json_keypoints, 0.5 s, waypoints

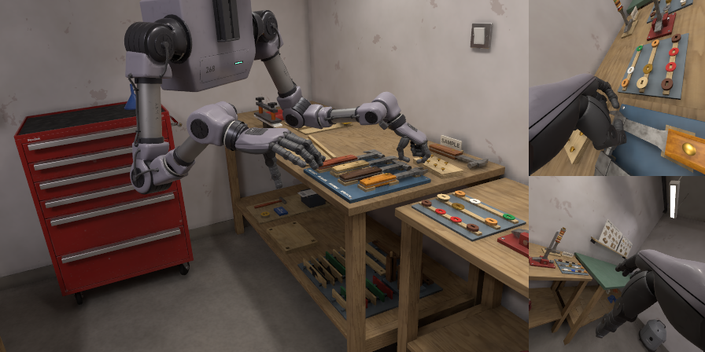R 494 -250 276, 53 18 -83, 82 13 56, 96, tips 15 -12 123, 26 105 124, 5 106 125, -16 106 122, -40 102 103. L 496 428 68, 0 -1 -100, -96 -28 1, 10, tips 15 -29 108, 22 -64 109, 5 -43 74, -11 -40 66, -27 -38 59. Base. Camera 987 -949 606, -60 71 -36, 78 61 -8
{"right": {"points": [429.6, -271.6, 375.3, 446.1, -257.6, 243.8, 541.2, -242.5, 308.6], "thumb": [15.0, -12.1, 123.1], "index": [25.9, 105.4, 124.4], "middle": [5.0, 106.3, 125.3], "ring": [-16.1, 106.2, 121.7], "little": [-39.7, 102.0, 103.2]}, "left": {"points": [496.4, 428.6, 188.4, 481.5, 423.8, 68.5, 510.2, 432.0, 68.3], "thumb": [15.4, -28.5, 108.4], "index": [22.4, -63.6, 109.4], "middle": [5.0, -43.1, 73.7], "ring": [-11.3, -40.0, 65.8], "little": [-27.0, -37.5, 59.3]}, "base": [0.0, 0.0, 0.000]}

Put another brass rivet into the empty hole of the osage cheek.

{"right": {"points": [429.6, -271.7, 375.3, 446.0, -257.7, 243.8, 541.1, -242.6, 308.5]}, "left": {"points": [563.5, 525.4, 171.3, 549.2, 521.3, 51.2, 578.1, 529.6, 51.3], "thumb": [15.3, -27.8, 108.4], "index": [22.2, -63.6, 109.4], "middle": [5.0, -43.2, 73.5], "ring": [-11.4, -39.9, 65.5], "little": [-27.3, -37.4, 59.1]}, "base": [-0.1, 0.1, 0.000]}
